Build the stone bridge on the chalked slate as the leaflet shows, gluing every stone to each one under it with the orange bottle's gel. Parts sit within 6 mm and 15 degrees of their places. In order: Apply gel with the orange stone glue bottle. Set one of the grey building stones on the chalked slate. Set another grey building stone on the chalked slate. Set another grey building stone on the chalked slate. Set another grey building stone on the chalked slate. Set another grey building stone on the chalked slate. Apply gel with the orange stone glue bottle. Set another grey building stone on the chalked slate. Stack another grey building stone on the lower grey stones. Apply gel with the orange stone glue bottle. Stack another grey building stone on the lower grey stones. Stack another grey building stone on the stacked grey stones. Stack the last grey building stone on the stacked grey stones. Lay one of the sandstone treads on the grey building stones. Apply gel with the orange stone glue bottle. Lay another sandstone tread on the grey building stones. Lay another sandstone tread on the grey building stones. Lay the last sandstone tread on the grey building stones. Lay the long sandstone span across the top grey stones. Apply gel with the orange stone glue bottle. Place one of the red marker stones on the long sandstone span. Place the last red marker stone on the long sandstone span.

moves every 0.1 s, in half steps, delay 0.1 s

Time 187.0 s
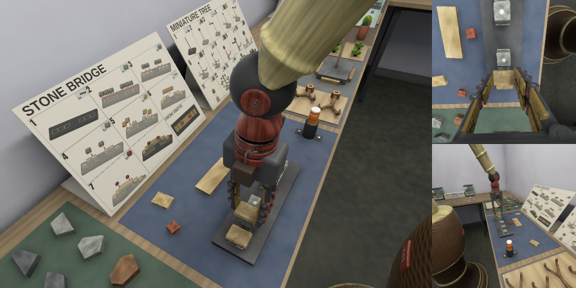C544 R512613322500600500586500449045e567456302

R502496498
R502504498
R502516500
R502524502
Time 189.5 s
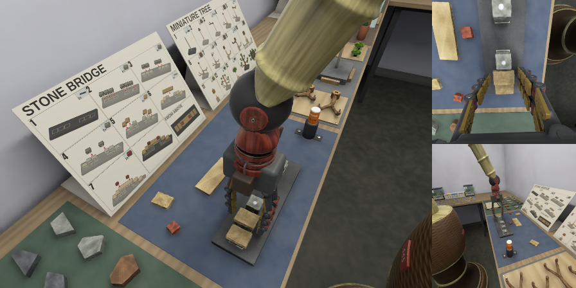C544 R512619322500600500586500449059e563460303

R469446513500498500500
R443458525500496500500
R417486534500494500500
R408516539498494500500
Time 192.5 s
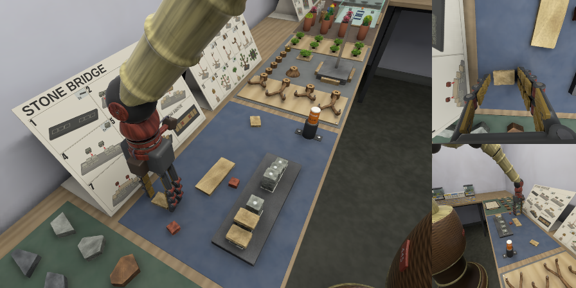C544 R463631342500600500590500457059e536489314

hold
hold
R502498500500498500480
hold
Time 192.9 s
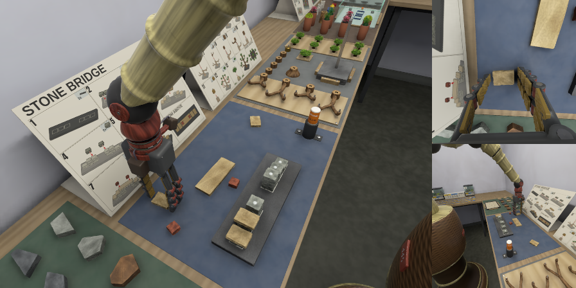C544 R463631342500600500591500458059e536489314

hold
hold
hold
hold
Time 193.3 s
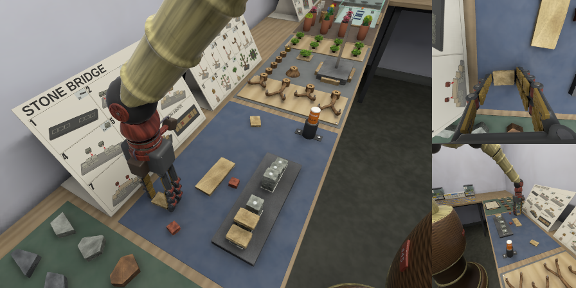C544 R463631342500600500591500458050e536489314

hold
hold
hold
hold
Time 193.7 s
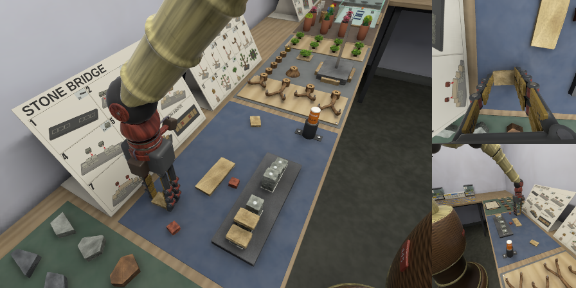C544 R463631342500600500591500458045e536489314

R504494501
R508478501
R517462505500502502500
R546454514500504502500
R577456524500504500500
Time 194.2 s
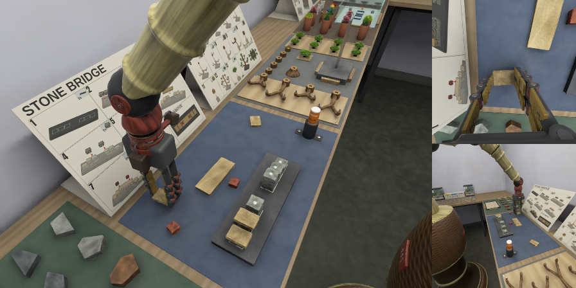C544 R465626342499600500590501457045e538486314

R596460531
R600464532500504498500
R600468532
R598470531500504498500
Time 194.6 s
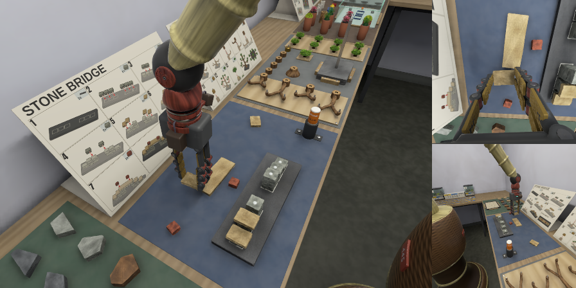C544 R487618349499600500589501455045e552471317

R600470530498504498500
R600470530498506498500
R602470532
R602474532500504498500
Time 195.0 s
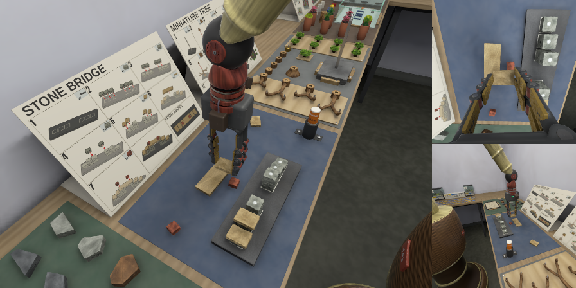C544 R508612355499600499588500452045e565462319

R602480532500504498500
R602490532500504498500
R598500531500504498500
R588506530502504498500
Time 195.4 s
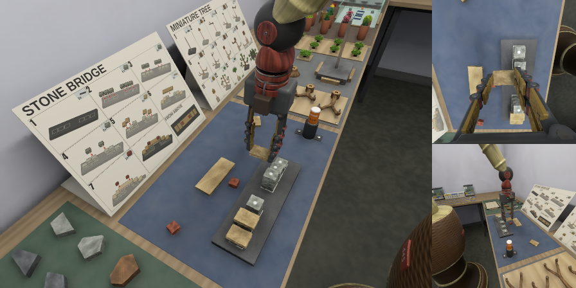C544 R528610361499600499586500450045e577456321

R565512522
R540512513500502498500
R519506505
hold
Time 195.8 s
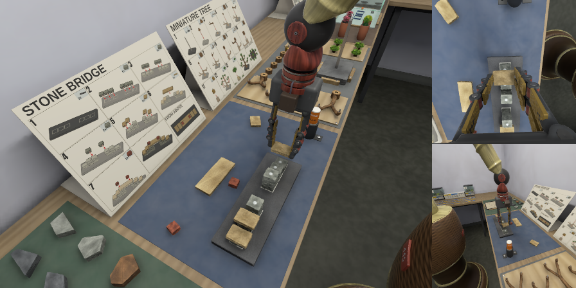C544 R538613364500600499585500448045e580456323

hold
hold
hold
hold
R500500498
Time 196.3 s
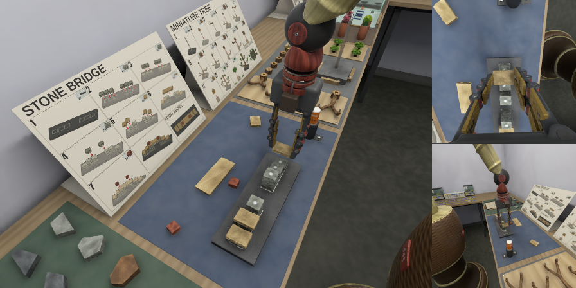C544 R538613364500600500586500448045e581456324

hold
R500498498
hold
hold
R504512499
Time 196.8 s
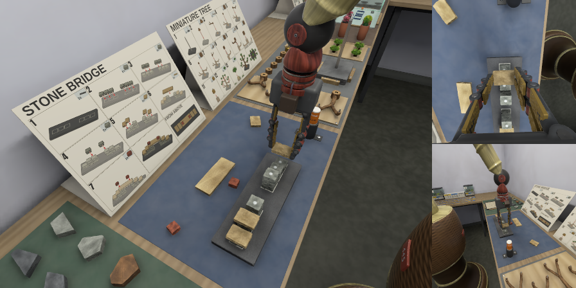C544 R538613364500600500586500448045e580456324

R506528499
R506536499
R502530498
R502524498
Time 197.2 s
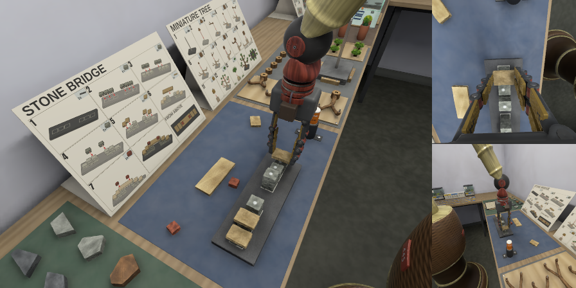C544 R539620364500600499586500448045e578460326

R502518498
R502514498
R500508500
hold
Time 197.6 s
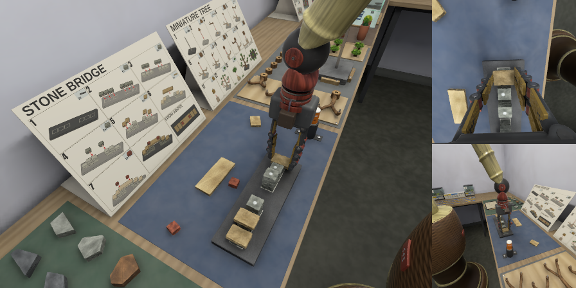C544 R538624364500600500586500448045e576463328

hold
hold
R502500498502500500514
hold
hold
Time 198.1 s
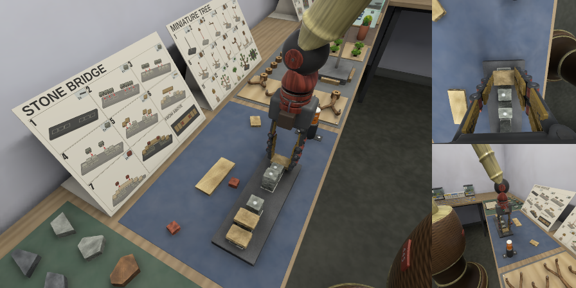C544 R538624364500600500586500448045e576463328

hold
hold
hold
R502486498
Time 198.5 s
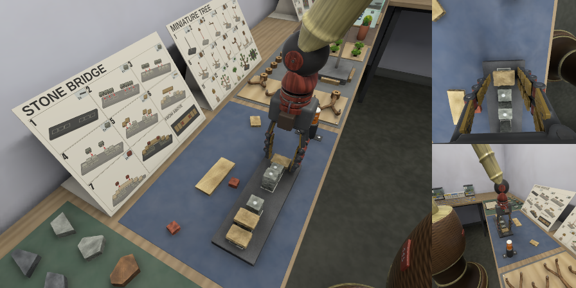C544 R538624364500600500586500448059e576463328

R502468498
R498448512500510500500
R495436532498524500500
R488452559498540500500
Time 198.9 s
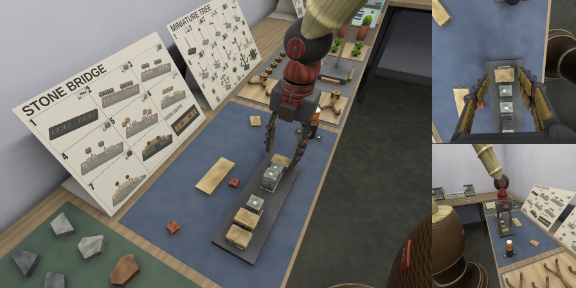C544 R538617366500600500583500444059e578459326

R483488584500552500500
R481518598500558500500
R478526602500558500500
R478524602500558502500
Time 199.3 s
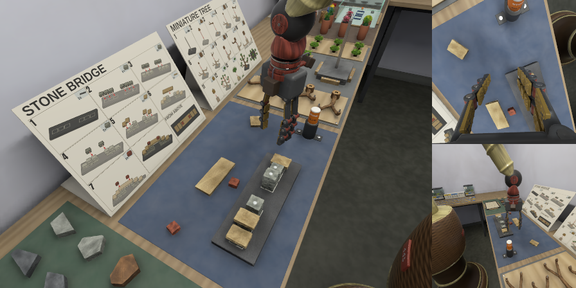C544 R534616383500600500557499418059e578462333

R481524600502558502500
R481522596502558500500
R482522592502554500500
R485520576502544500500
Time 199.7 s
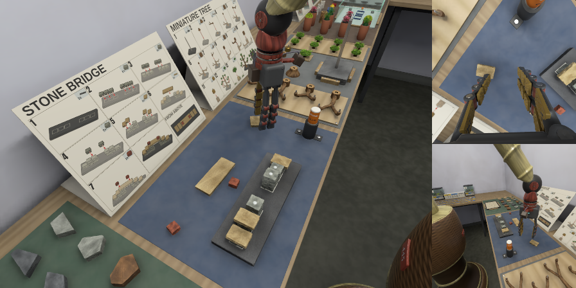C544 R530621404500600499518499402059e574473346

R489518551502532500500
R494508523504518501500
R499500506504508501500
hold
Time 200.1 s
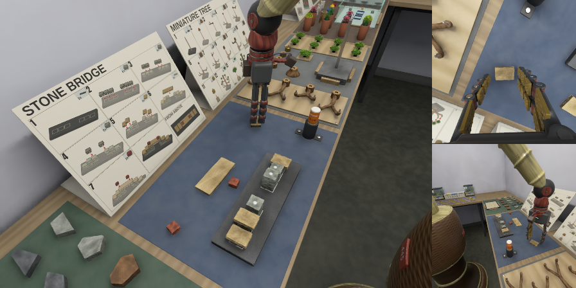C544 R528625414500600500498500400059e572481353

hold
R500498498
hold
hold
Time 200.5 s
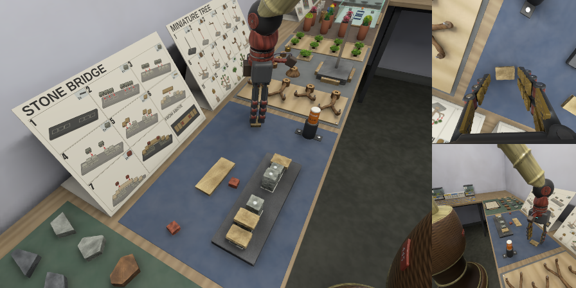C544 R528625414500600500497500400059e572481353

hold
R501496496
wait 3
R503512494
R505526493500502500500
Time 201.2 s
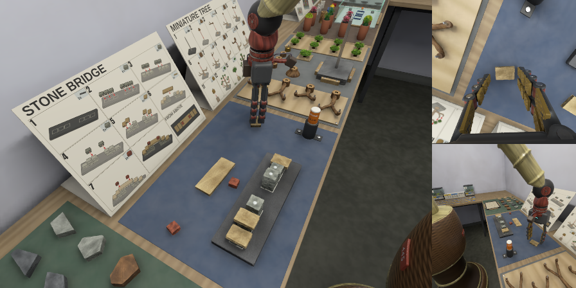C544 R528625414500600500497500400059e572482353

R505530495
R502518498
R503508496
hold
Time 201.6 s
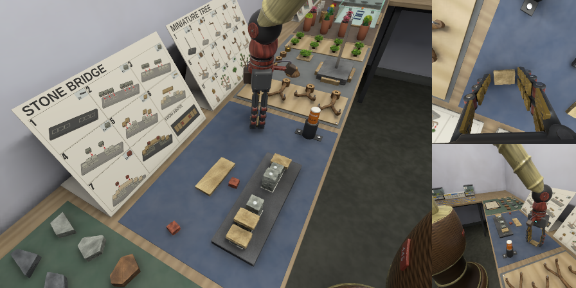C544 R528631414500600500497500400059e571485354

hold
hold
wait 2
R500496498500500500480
hold
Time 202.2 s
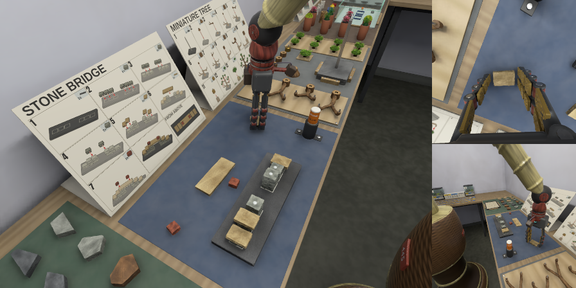C544 R528631413500600500497500400059e571485354

hold
hold
hold
hold
hold
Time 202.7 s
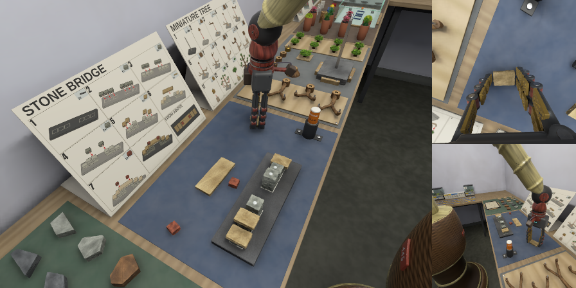C544 R528631413500600500497500400046e571485354

hold
hold
R500496498500500500493
R501488494500496500504
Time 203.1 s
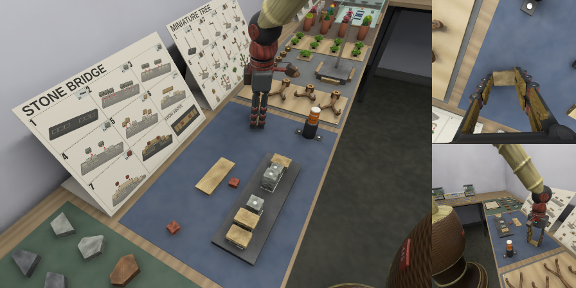C544 R528631413500600500497500400045e571485354

R502472486500492500500
R504458464500480500500
R508456430500462500500
R511458404500452500500
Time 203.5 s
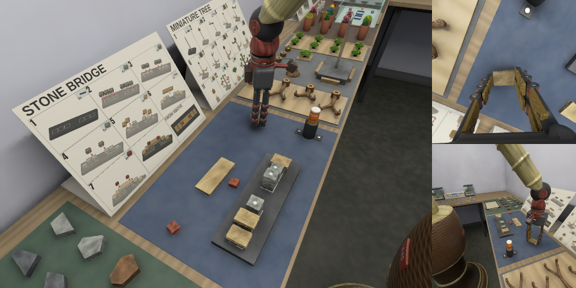C544 R529626409500600500507500400045e573477349

R510460396500448500500
R510462396500446500500
R510466396498446498500
R510464396498448498500
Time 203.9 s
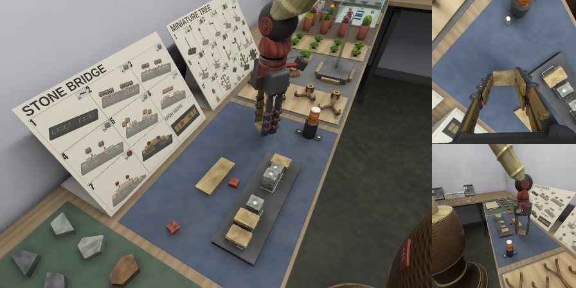C544 R531619390500600501540501408045e575468339

R512464397498448500500
R512470398498448500500
R511482402498450500500
R508498420498458500500
